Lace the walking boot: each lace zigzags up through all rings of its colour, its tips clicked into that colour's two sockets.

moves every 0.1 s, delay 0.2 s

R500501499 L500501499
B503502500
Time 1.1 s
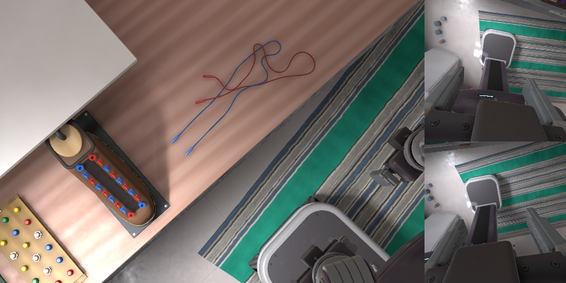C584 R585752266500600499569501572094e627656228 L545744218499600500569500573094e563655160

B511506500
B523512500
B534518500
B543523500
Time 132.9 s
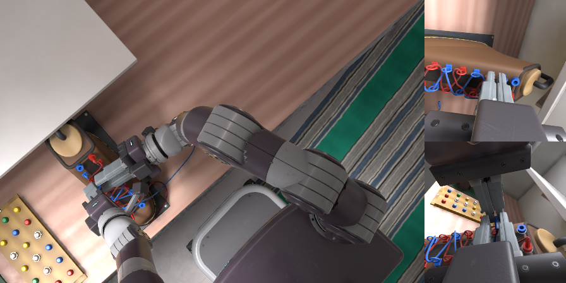C584 R436799255416518449453429553016e507726276 L431799254450570551453429552005e481700201

hold
R500501501
hold
hold
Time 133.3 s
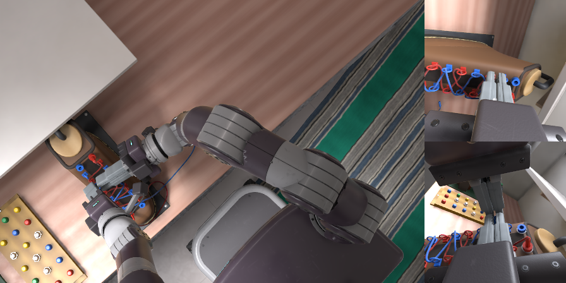C584 R436799255416517449453430554005e507726276 L431799254450570551453429552005e481700201

hold
L500501503500500500510
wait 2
L500502502
R499501503501501499500
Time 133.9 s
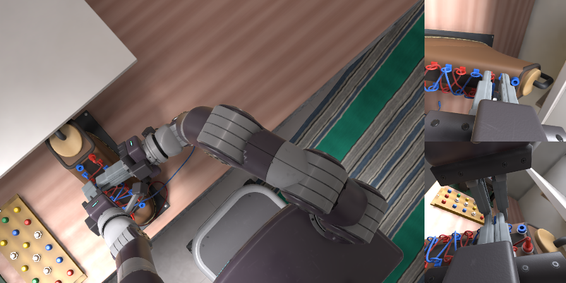C584 R436799255416517449453430553005e507726276 L431799254450570551453429552015e481700201

R499501504502503498500 L498501503501502499500
R499501505504506496500 L496500504503505496500
R498501507505509493500 L494500504505507494500
R497500508507511492500 L493501504506509494500
R497500509507511491500 L492501505506510494500
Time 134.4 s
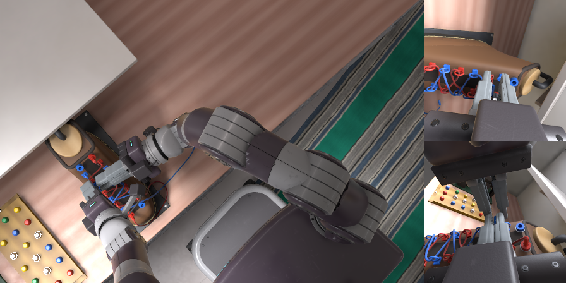C584 R436799256413523456454429553005e508721274 L429799255455570555453429552015e478700199

R498500510506510492500 L492502505505508494500
R498501510505507494500 L492502505504506495500
R496503509503505497500 L494504507502504497500
R494506507501502499500e500497492 L496507509e488501503
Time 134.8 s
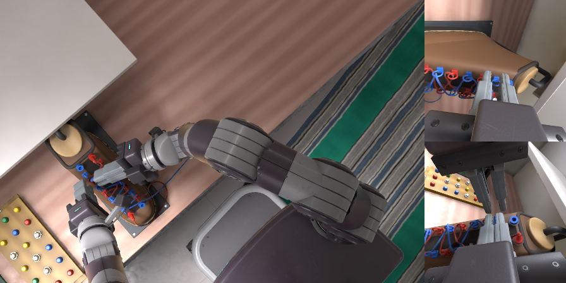C584 R435798259412536470453430554005e510715269 L426798255467569565453428552015e472700199

R492507504500500500500e496504494 L498508509
R492505500499498501500 L500506507
R492503497498497502500 L501504506500500500500
R493502497497497503500 L501503505
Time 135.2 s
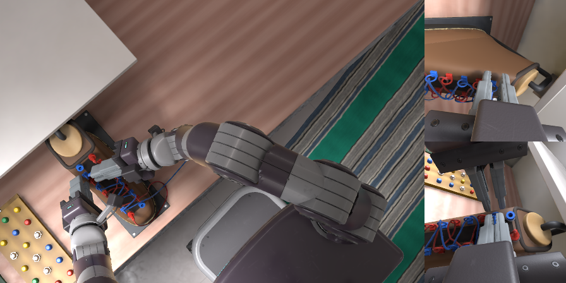C584 R432800261412539474453430553005e509716268 L424801258471568567453429552015e467702202

R495503498498497502500
hold
hold
hold
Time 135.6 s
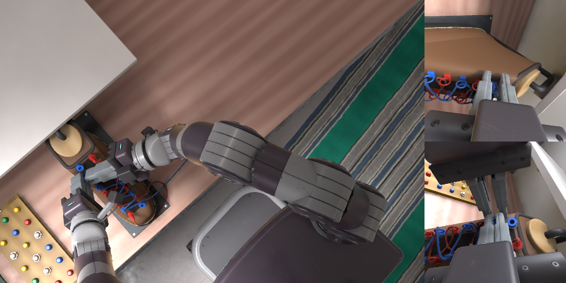C584 R430800259412536469453430553005e508718269 L424801259471568567453429552015e466702203

L500502502500500500485
hold
hold
hold
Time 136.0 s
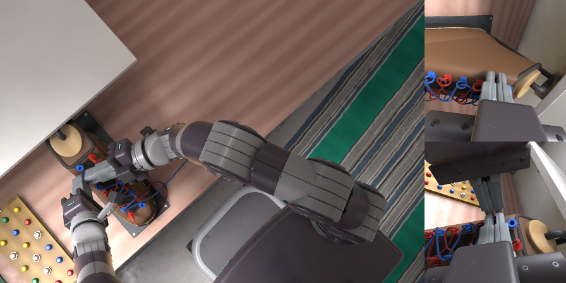C584 R430800259412535469453429553005e508718269 L424801259471568567453429552005e466702203

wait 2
R500502502500500500510
R500502502500500500508
R500501502
hold
R501500501 L496502499
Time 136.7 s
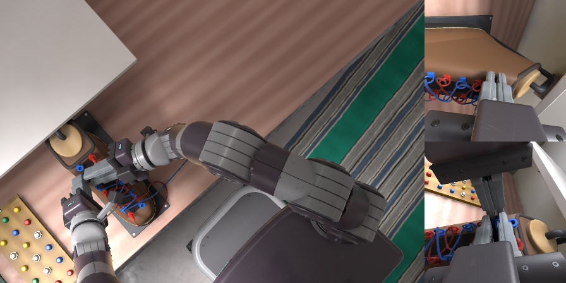C584 R430800259412535469453429553013e508718269 L424801259471568567453429552005e466702203

R503497500 L489503494
R505495499 L484504490
R505494497 L482503488
R504495496 L488501490500501500500
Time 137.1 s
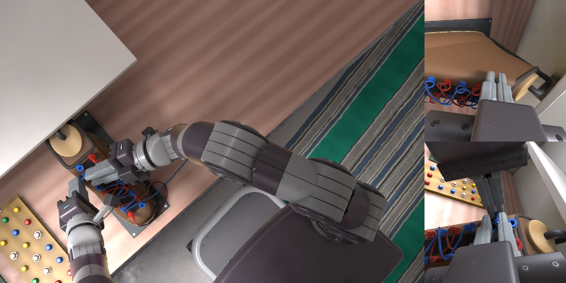C584 R431799259412535469453429553013e508717269 L421802257471568567453429552005e465703202

R501496496499499501500 L497498495501503499500
R499497496498498502500 L503497500503505497500
R497497496498497502500 L505497502505508494500
R496498496497496502500 L504498503507510492500
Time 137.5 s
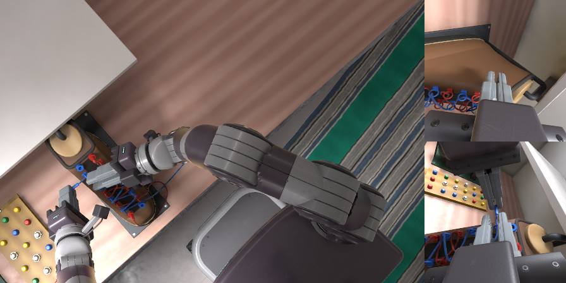C584 R432797256412535469453429553013e510715267 L417801253474568569454429553005e461702199

R496499496497496503500 L504499502508512491500
R496499496497496503500 L504499503508513491500
R496498496498497503500 L504499503508512491500
R496499496498497502500 L504500502508511491500
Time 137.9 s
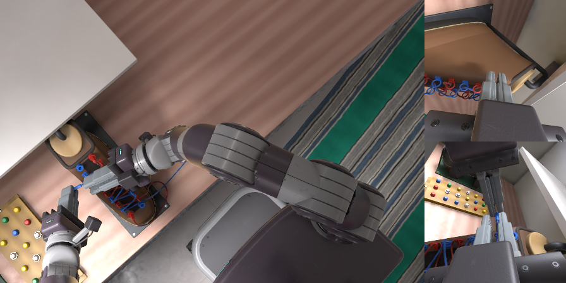C584 R431795254412530463453430554013e509716268 L419799253493562578454428553005e455704197

R495500496498498501500 L503500502506509492500
R493502498499499501500 L502500502504506495500
R492506501 L501501502502503498500
R493507503
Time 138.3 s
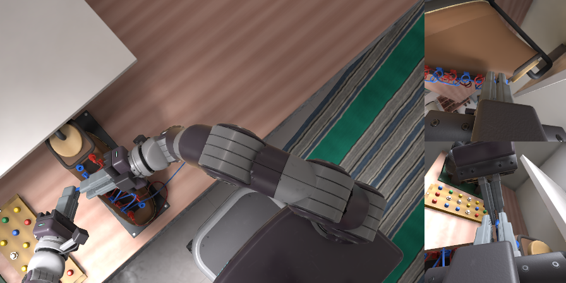C584 R428794251413527459453430554013e507718268 L420799253512554583453429553005e447709195

L500501502
hold
hold
hold
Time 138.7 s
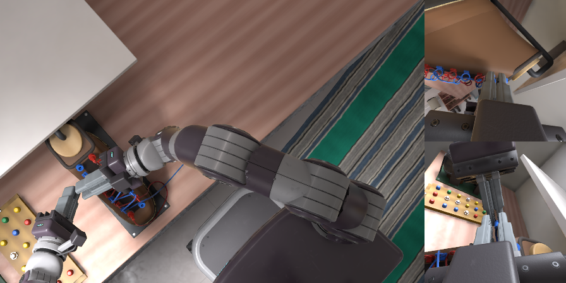C584 R426796251413526459453430554013e506720268 L421799253514553584453429553005e446710195

hold
hold
L499501502
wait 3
R500501502500500500487
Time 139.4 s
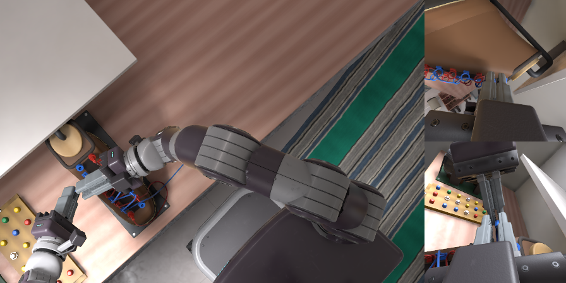C584 R426796251413526459453430554013e506720268 L420799253514553584453429553005e445710195

hold
hold
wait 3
L500502502500500500515
hold
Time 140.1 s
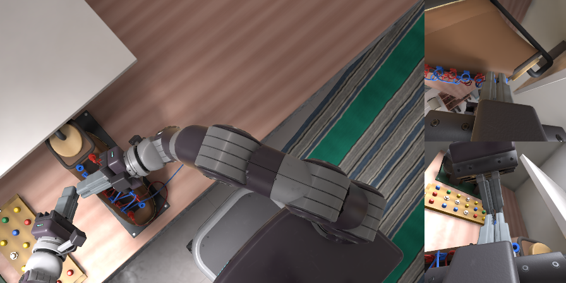C584 R426796252413526459454429554005e506720268 L420799253514553584453429553005e445710195

hold
hold
L495501497
L487500489
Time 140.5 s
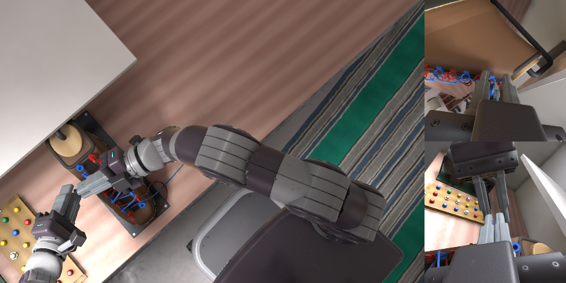C584 R426796251413526459453430553005e506720268 L420799253514553584453429553020e445710195

R499501502499503499500 L481497477
R499500502498508498500 L478492466
R500498502497513496500 L479489461
R502496503496518495500 L483489462
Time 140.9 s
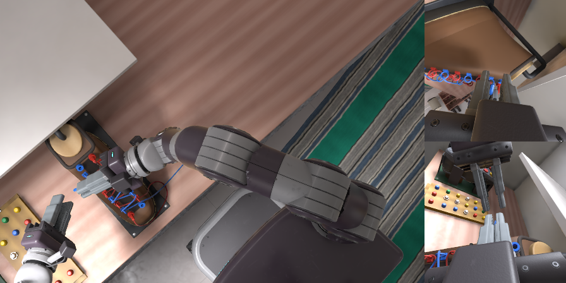C584 R426796252411527463455431557005e506719266 L413797243514553584453429553020e443710188

R502496504495522494500 L488491469500500500500
R501496506494525493500 L491493478
R501497507494525493500 L494496487
R501497507495525493500
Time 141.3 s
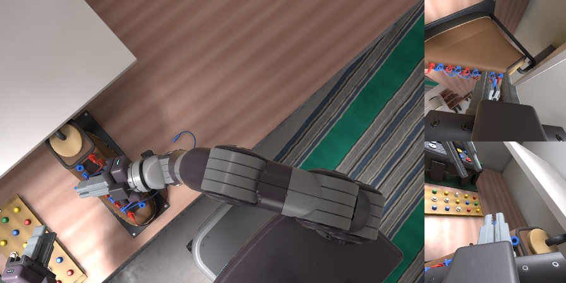C584 R427794252407532485467438571005e508714259 L408793230513553584453429552020e442709181

R501497508495526493500 L499501501
R502497508494526492500
R501498509494526492500
R501498510495526493500
